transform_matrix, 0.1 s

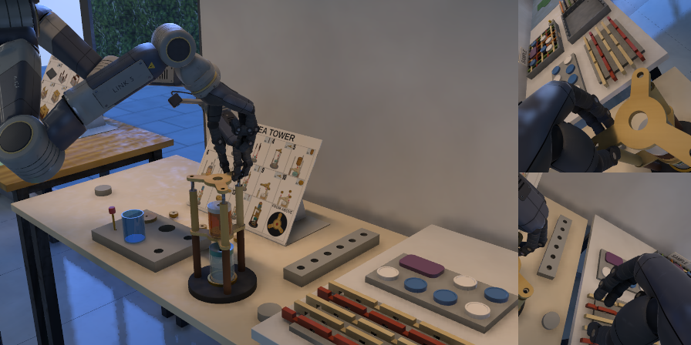R 463 -401 397, 0 0 -100, 99 17 0, 25, tips 15 27 124, 24 67 126, 7 67 126, -10 40 66, -21 39 60. L 511 -233 275, -1 -3 -100, -41 91 -2, 18, tips 15 -31 124, 23 -64 125, 6 -64 125, -10 -43 56, -22 -42 51. Base. Camera 130 -1524 772, 31 89 -35, 94 -33 -2
right matrix: -0.170 0.986 -0.004 0.463 0.986 0.170 -0.001 -0.401 0.000 -0.004 -1.000 0.397; gripper: 0.025; thumb: 0.015 0.027 0.124; index: 0.024 0.067 0.126; middle: 0.007 0.067 0.126; ring: -0.010 0.040 0.066; little: -0.021 0.039 0.060
left matrix: -0.911 -0.412 -0.014 0.511 -0.412 0.911 -0.025 -0.233 0.024 -0.017 -1.000 0.275; gripper: 0.018; thumb: 0.015 -0.031 0.124; index: 0.023 -0.064 0.125; middle: 0.006 -0.064 0.125; ring: -0.010 -0.043 0.056; little: -0.022 -0.042 0.051
base: 0.000 0.000 0.000

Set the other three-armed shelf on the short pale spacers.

right matrix: -0.170 0.985 -0.004 0.463 0.986 0.170 -0.001 -0.402 0.000 -0.004 -1.000 0.397; middle: 0.007 0.067 0.125
left matrix: -0.910 -0.415 -0.019 0.513 -0.414 0.910 -0.034 -0.233 0.031 -0.023 -0.999 0.274; gripper: 0.004; thumb: 0.018 -0.059 0.113; index: 0.021 -0.049 0.120; middle: 0.005 -0.052 0.119; little: -0.021 -0.042 0.051
